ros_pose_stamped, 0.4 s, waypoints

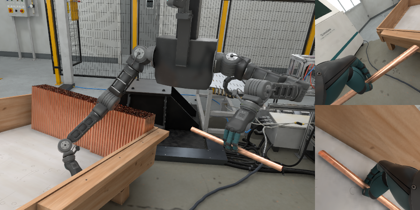R 495 -436 255, 16 -6 -99, 34 94 -1, 14, tips 15 31 125, 20 60 126, 4 59 126, -11 59 122. L 544 290 700, -1 1 -100, -88 47 1, 14, tips 14 -32 124, 21 -61 125, 5 -62 123, -12 -60 121. Base. Camera 1330 232 1145, -89 -26 -38, -29 95 4
right_pose: {position: {x: 0.4947, y: -0.4358, z: 0.2546}, orientation: {x: 0.174, y: 0.981, z: -0.018, w: 0.083}}
right_gripper: {position: 0.0137}
right_thumb: {thumb_x: 0.0146, thumb_y: 0.0310, thumb_z: 0.1247}
right_index: {index_x: 0.0201, index_y: 0.0599, index_z: 0.1257}
right_middle: {middle_x: 0.0043, middle_y: 0.0595, middle_z: 0.1256}
right_ring: {ring_x: -0.0115, ring_y: 0.0588, ring_z: 0.1217}
left_pose: {position: {x: 0.5443, y: 0.2898, z: 0.6999}, orientation: {x: 0.517, y: -0.856, z: -0.005, w: 0.001}}
left_gripper: {position: 0.0141}
left_thumb: {thumb_x: 0.0139, thumb_y: -0.0322, thumb_z: 0.1243}
left_index: {index_x: 0.0215, index_y: -0.0607, index_z: 0.1253}
left_middle: {middle_x: 0.0049, middle_y: -0.0618, middle_z: 0.1233}
left_ring: {ring_x: -0.0122, ring_y: -0.0603, ring_z: 0.1210}
base: {forward: 0.0000, left: 0.0000, turn_left: 0.000}

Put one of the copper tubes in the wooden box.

right_pose: {position: {x: 0.4955, y: -0.4356, z: 0.2545}, orientation: {x: 0.174, y: 0.981, z: -0.018, w: 0.083}}
right_gripper: {position: 0.0268}
right_thumb: {thumb_x: 0.0146, thumb_y: 0.0221, thumb_z: 0.1243}
right_index: {index_x: 0.0201, index_y: 0.0696, index_z: 0.1252}
right_middle: {middle_x: 0.0043, middle_y: 0.0688, middle_z: 0.1250}
right_ring: {ring_x: -0.0115, ring_y: 0.0688, ring_z: 0.1218}
left_pose: {position: {x: 0.5448, y: 0.2899, z: 0.7005}, orientation: {x: 0.517, y: -0.856, z: -0.005, w: 0.001}}
left_gripper: {position: 0.0004}
left_thumb: {thumb_x: 0.0143, thumb_y: -0.0513, thumb_z: 0.1172}
left_index: {index_x: 0.0205, index_y: -0.0470, index_z: 0.1204}
left_middle: {middle_x: 0.0039, middle_y: -0.0598, middle_z: 0.1223}
left_ring: {ring_x: -0.0112, ring_y: -0.0583, ring_z: 0.1200}
base: {forward: -0.0003, left: -0.0001, turn_left: 0.000}
